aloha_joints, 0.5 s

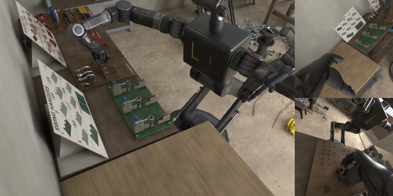R joints 115 63 -110 67 127 -111 -128, 441 -454 38, 0 0 -100, -70 71 0, 32, tips 15 24 125, 24 70 126, 6 71 125, -10 41 66, -22 39 60. L joints 128 81 -55 108 114 -109 12, 326 365 311, 0 0 -100, -87 49 0, 96, tips 15 12 123, 21 -106 124, 4 -106 125, -13 -107 122, -28 -104 102. Torso joints 171. Base. Camera 999 546 861, -48 -52 -71, -75 67 2
[2.226, 1.405, -0.960, 1.888, 1.997, -1.895, 0.202, 1.00, 0.015, 0.012, 0.123, 0.021, -0.106, 0.124, 0.004, -0.106, 0.125, -0.013, -0.107, 0.122, -0.028, -0.104, 0.102, 2.014, 1.106, -1.918, 1.165, 2.215, -1.941, -2.238, 0.33, 0.015, 0.024, 0.125, 0.024, 0.070, 0.126, 0.006, 0.071, 0.125, -0.010, 0.041, 0.066, -0.022, 0.039, 0.060, 0.171, 0.000, 0.000, 0.000]

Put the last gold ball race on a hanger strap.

[2.226, 1.405, -0.960, 1.889, 1.997, -1.895, 0.202, 1.00, 0.015, 0.012, 0.123, 0.021, -0.106, 0.124, 0.004, -0.106, 0.125, -0.013, -0.107, 0.122, -0.028, -0.104, 0.102, 1.993, 1.108, -1.916, 1.168, 2.209, -1.923, -2.248, 0.31, 0.015, 0.027, 0.125, 0.024, 0.067, 0.125, 0.006, 0.068, 0.125, -0.010, 0.041, 0.066, -0.021, 0.039, 0.059, 0.171, 0.000, 0.000, 0.000]
